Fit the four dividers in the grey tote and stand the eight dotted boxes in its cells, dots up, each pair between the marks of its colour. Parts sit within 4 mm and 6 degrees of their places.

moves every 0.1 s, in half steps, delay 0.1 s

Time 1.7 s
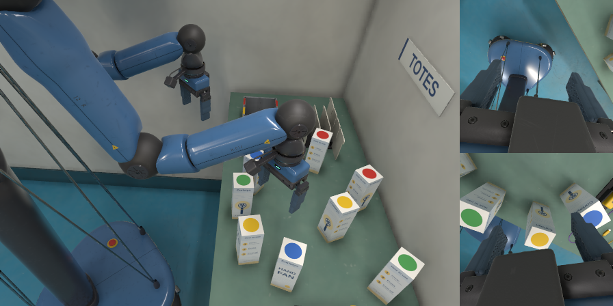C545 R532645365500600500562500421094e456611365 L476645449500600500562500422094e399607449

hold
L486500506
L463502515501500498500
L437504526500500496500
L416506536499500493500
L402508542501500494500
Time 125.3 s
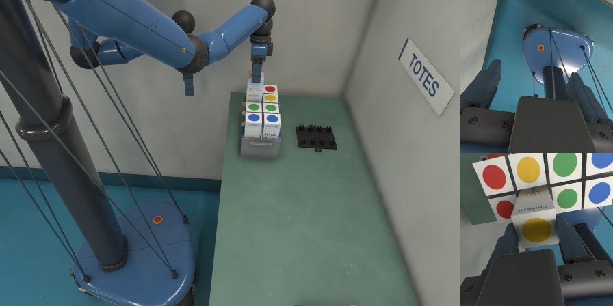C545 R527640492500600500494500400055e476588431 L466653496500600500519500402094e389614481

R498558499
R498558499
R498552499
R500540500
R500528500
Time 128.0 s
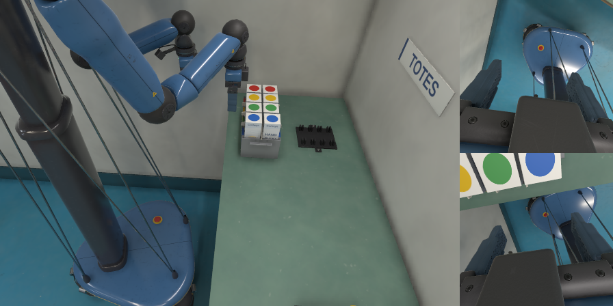C545 R505648466500600500494500400094e455610406 L465653496500600500519500402094e390614481

R489500487
hold
hold
hold
hold
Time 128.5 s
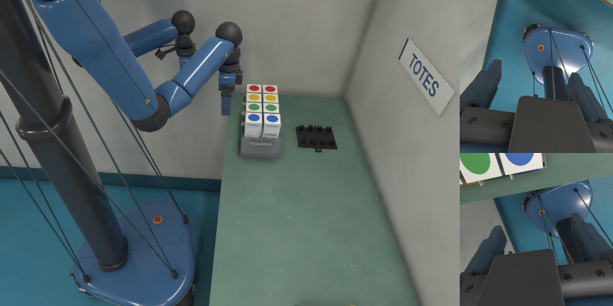C545 R501648462500600500493500400094e452612403 L466653496500600500519500402094e389614481

hold
hold
hold
hold
hold
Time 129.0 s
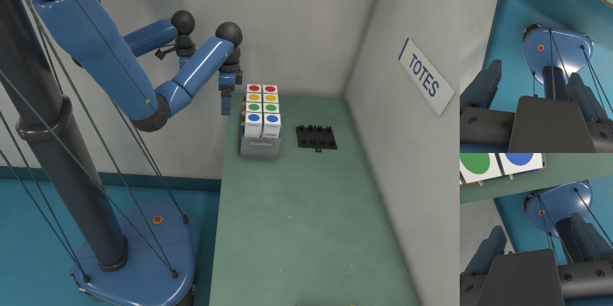C545 R501647462500600500493500400094e452612403 L465653496500600500519500402094e389614481

hold
hold
hold
hold
hold
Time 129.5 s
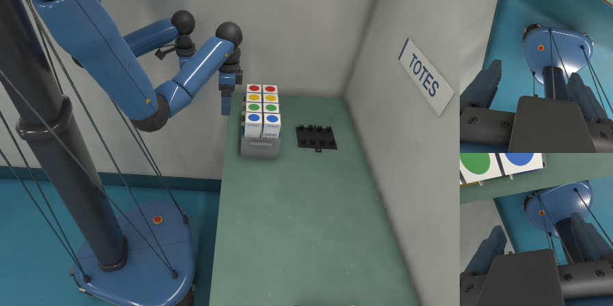C545 R501648462500600500493500400094e452612403 L466653496500600500519500402094e389614481

done
